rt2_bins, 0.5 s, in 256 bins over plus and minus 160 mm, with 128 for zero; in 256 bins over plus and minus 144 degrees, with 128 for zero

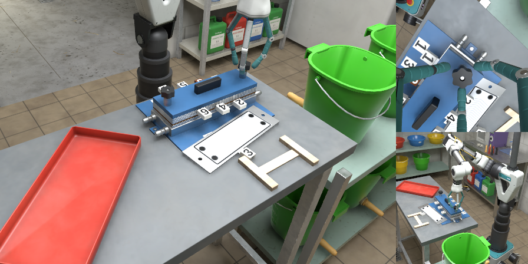R 486 -94 106, 0 0 -100, 100 0 0, 45, tips 0 -28 200, 25 14 200, -25 14 199. Base. Camera 987 -841 587, -51 58 -63, 72 69 7

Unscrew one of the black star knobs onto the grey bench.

0 129 129 128 128 128 74 214 128 136 128 120 124 128 135 124 128 128 128 128
